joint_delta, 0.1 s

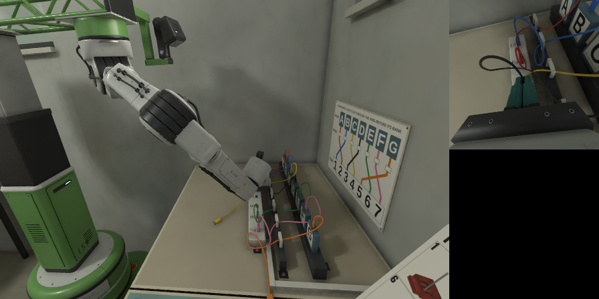R joints 48 80 -141 87 -9 27 -122, 789 82 59, 3 75 -66, 100 -4 0, 6. Torso joints 502. Base. Camera 752 -680 514, -10 93 -36, 99 9 -6

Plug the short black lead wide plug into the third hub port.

R498500498498499498501494 B500500500
